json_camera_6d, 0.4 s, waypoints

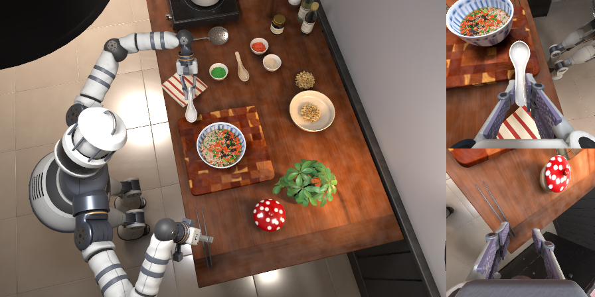R -72 309 1160, 40 32 86, 88 13 -46, 44. L -141 -231 1421, 4 85 53, -100 6 -2, 16. Camera 1382, 2 -35 -94
{"right": {"position": [-0.072, 0.309, 1.160], "rotation": [0.254, -0.939, 0.233, 0.881, 0.125, -0.457], "gripper": 0.044}, "left": {"position": [-0.141, -0.231, 1.421], "rotation": [0.051, 0.531, -0.846, -0.998, 0.058, -0.023], "gripper": 0.016}}

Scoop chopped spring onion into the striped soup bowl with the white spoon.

{"right": {"position": [-0.072, 0.309, 1.160], "rotation": [0.257, -0.939, 0.229, 0.881, 0.130, -0.454], "gripper": 0.044}, "left": {"position": [-0.140, -0.295, 1.405], "rotation": [0.222, 0.644, -0.732, -0.956, 0.290, -0.035], "gripper": 0.000}}
